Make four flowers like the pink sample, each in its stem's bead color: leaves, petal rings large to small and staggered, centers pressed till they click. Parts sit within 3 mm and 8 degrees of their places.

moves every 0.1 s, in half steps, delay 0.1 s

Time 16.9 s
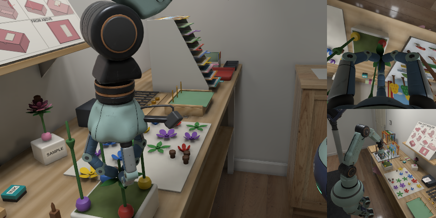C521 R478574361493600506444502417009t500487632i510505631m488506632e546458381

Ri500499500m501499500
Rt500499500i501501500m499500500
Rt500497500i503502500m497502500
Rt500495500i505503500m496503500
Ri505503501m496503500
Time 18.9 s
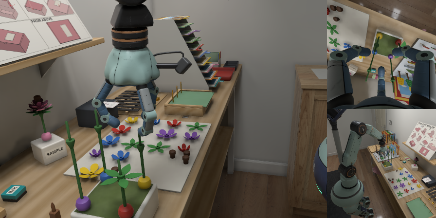C521 R485557384495600507451504413055t500465637i531518637m469518637e559447393

R500506604505486496500
R493516604506486495500t500499500
R485524602506484495500
R480530600506484495500
R476538595506484495500
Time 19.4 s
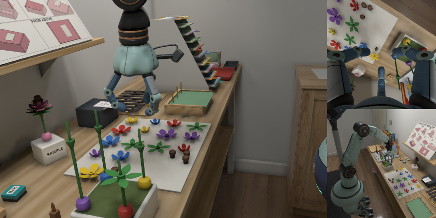C521 R483561409498599510463508408056t500464637i531518637m469518637e557449400

R471542595506484495500
R470544591507482497500
R466548588505482497500
R465550587505484497500
R464550585508484498500
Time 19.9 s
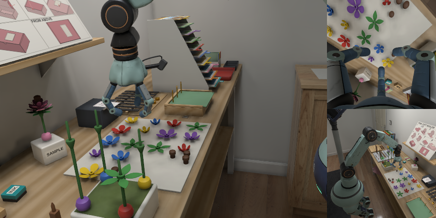C521 R474574437500599514480514403056t500464637i531518637m469518637e543462412

R464552583508484498500
R464554583505484497500
R464554585505486497500
R464552585506486499500
R465552587507486501500
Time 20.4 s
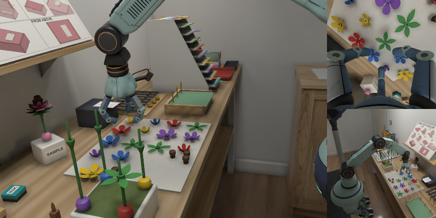C521 R464589461501598519495519402056t500464637i531518637m469518637e532480423

R469550585506488499500
R472546583504492500500
R475542580503496501500
R483530563503498501500
R490520540
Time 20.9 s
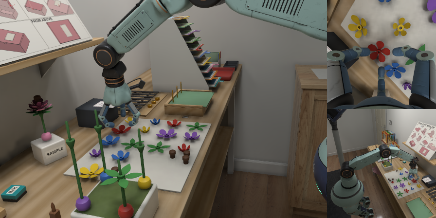C521 R458600481500598521501521402056t500464637i531518637m469518637e527497433

R495508518
hold
hold
hold
hold
R497514497500498500500
